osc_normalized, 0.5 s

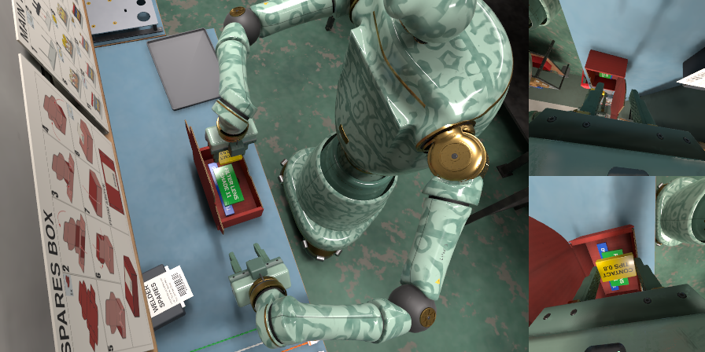R 505 7 104, 3 -1 -100, -100 -5 -3, 60. L 544 267 143, 4 -74 -67, 100 6 -1, 46. Base. Camera 649 414 993, -22 -34 -92, -94 31 11

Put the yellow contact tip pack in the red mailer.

[0.045, 0.262, -0.362, 0.000, 0.000, 0.000, -0.05, 0.000, 0.000, 0.000, 0.000, 0.000, 0.000, 0.16, 0.000, 0.000, 0.000]
